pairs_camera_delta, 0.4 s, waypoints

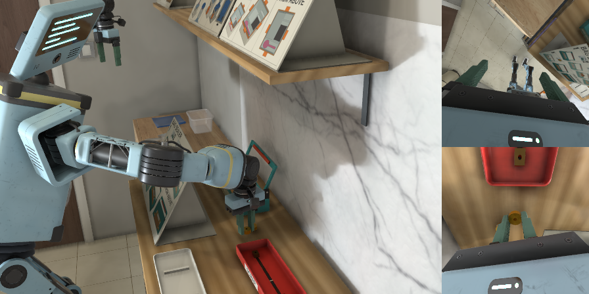R 76 246 1404, 5 92 38, -87 23 -44, 25. L -424 -331 1781, 5 92 38, 67 25 -70, 110. Base. Camera 799, -5 -92 -38

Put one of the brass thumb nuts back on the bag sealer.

R: position x=-6 y=-78 z=-5 rotation rx=+0.0 ry=+0.0 rz=+0.1 grip=-24 | L: position x=+0 y=+0 z=+0 | base forward=+0 left=+0 turn_left=+0.0
